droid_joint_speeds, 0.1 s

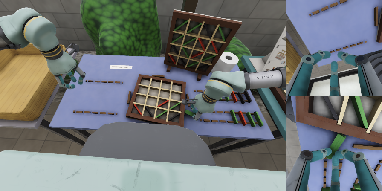R joints 94 49 -125 126 -129 74 -96, 371 -241 31, 0 0 -100, 91 -41 0, 7, tips 0 -16 145, 5 7 141, -5 7 141. L joints 98 65 -98 119 -121 106 -58, 414 327 176, 0 0 -100, 21 -98 0, 21, tips 0 18 147, 17 -9 147, -16 -9 147. Torso joints 378. Base. Camera 95 5 599, 54 4 -84, 7 -100 0

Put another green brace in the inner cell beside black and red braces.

[0.11, 0.03, 0.02, 0.06, 0.08, 0.07, -0.04, 0.94, 0.000, 0.000, 0.000, 0.000, 0.000, 0.000, 0.000, 0.000, 0.000, 0.00, 0.00, 0.00, 0.00, 0.00, 0.00, 0.00, 0.86, 0.000, 0.000, 0.000, 0.000, 0.000, 0.000, 0.000, 0.000, 0.000, 0.000, 0.000, 0.000, 0.00]
